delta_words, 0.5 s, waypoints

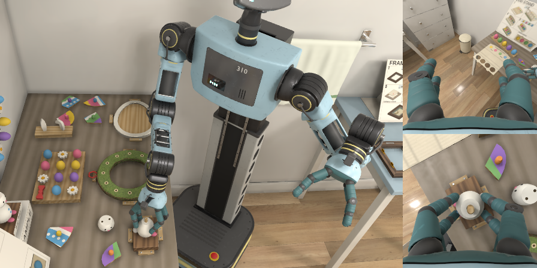R -46 1044 663, -14 91 -38, -95 -1 32, 36, tips 19 -25 131, 19 27 131, -19 28 131, -19 -28 131. L 381 709 535, -47 57 -67, -82 -1 57, 112, tips 19 66 131, 19 -66 131, -19 -66 131, -19 66 131. Base. Camera 1110, 8 69 72, 99 -12 0

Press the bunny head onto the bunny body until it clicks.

R down 1 tipaway 0 open 42t500479500i500520500m500518500r500482500 L right 0 tipaway 0 B500500500
